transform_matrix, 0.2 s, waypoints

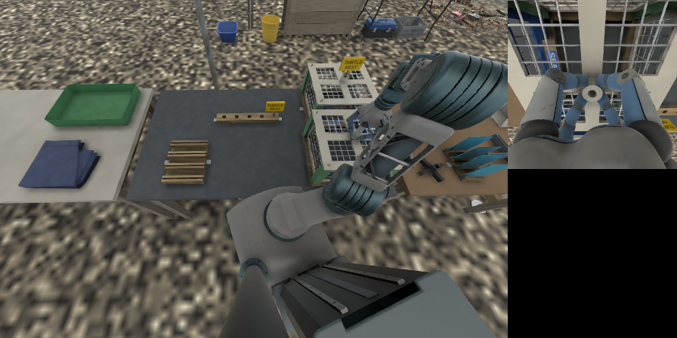R 275 -428 950, 1 1 -100, 90 43 2, 26, tips 0 -23 156, 22 0 156, 0 22 156, -23 0 156. Base. Camera -2 141 1534, 41 -15 -90, -34 -94 0
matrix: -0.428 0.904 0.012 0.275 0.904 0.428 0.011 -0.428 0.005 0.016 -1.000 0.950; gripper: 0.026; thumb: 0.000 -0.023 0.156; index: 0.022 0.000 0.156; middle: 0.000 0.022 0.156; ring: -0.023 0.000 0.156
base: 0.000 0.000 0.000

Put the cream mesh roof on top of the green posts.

matrix: -0.428 0.904 0.012 0.275 0.904 0.428 0.011 -0.428 0.004 0.016 -1.000 0.949; gripper: 0.011; thumb: 0.000 0.000 0.144; index: -0.017 -0.001 0.129; middle: 0.000 -0.014 0.131; ring: 0.015 -0.001 0.129
